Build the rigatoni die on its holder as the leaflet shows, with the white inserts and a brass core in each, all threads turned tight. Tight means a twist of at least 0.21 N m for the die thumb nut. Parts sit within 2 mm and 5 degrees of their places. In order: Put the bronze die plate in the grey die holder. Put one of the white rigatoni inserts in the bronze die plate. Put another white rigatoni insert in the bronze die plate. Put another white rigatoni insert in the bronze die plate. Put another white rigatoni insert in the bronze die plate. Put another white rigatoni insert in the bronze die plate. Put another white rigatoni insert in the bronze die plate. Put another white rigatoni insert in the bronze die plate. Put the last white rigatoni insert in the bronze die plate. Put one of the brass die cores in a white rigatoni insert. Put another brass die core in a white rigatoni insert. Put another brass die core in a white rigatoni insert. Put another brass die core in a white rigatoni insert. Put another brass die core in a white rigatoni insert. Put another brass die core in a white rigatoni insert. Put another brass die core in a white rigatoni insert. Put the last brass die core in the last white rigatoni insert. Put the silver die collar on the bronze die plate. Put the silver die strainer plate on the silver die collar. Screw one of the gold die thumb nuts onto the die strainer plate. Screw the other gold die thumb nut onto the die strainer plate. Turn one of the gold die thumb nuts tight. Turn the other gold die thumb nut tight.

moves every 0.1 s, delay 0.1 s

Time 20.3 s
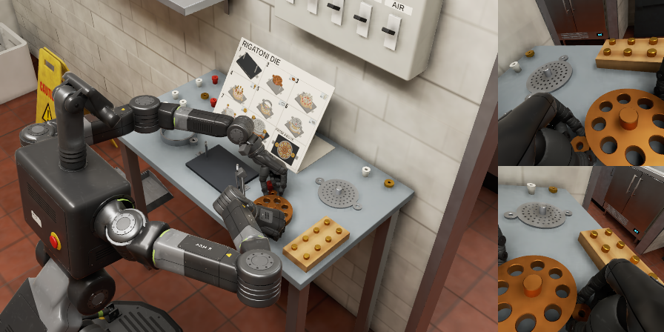C542 R516806524503594535600500491009t515528625i515561627m506544574r490540566l479539559e504745434 L518806559497594465400500509008t515470626i515437626m506456574r490460566l479461560e421762602

Rt505540481i509459475m500500497r500500497 Lt505456478i508540478l500500497
Rt506542478i510457472m500500497l501500497 Lt506453474i509542474m500500497r500500497
R498499500t505543478i510456473m500500497r500500497 L499499500m500500497r500500497l501500497
R498495500m500500497r500500497l501501498 L499496500m500500497
R498490499m500500497l501501498 L500490500i509542475m500500497r499500497l501499498
R499484499i510455472m500500497r500500497l500500498 L500484500t506455475i509542475m500500497r499500497l500500498
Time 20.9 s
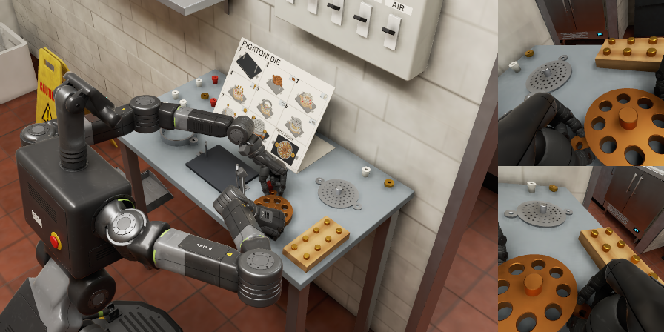C542 R516806524503594534600500491007t515530624i515560626m506544569r490540561l479540555e504745435 L518806559496594465400499509006t515468625i515438626m506456569r491460561l480461555e421762602

R498478500m500500497l500500498 L498476501
R496474501 L497472502t506457477m500500497r500499497l500500498
R495471502t505540479m500500497r500501498l500501498 L496470504
R496474503 L495473505499499499500m500500497
R496478504500498500500 L493477507500497499500i509544474m500500497r500499499l500499499
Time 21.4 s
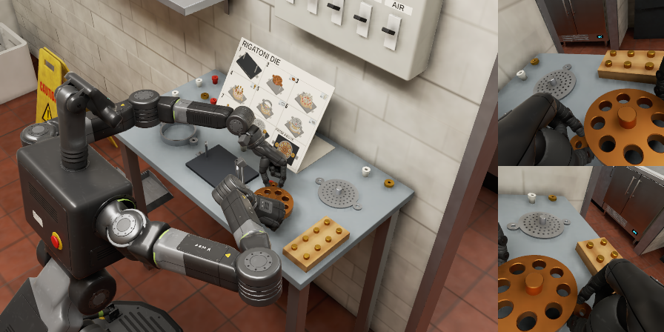C542 R515796525503594534600500491006t516531624i515561627m507544565r490541558l479541552e504742434 L518796559497594465400500509005t515466625i515437626m506456565r490459557l479460552e420757603

R496481506500496500500m500501498r499501499l500501499 L491479508500496499500
R495481508501495500500 L489480510500495499500
R494483509501494500500e500492503 L487482511500494500500m500499500r500499499l500499499e495494507
R493484511500493500500r500501499e501491505 L484484513500493500500e487494514
R492486514500492500500e502492507 L481485515499492499500e483492518
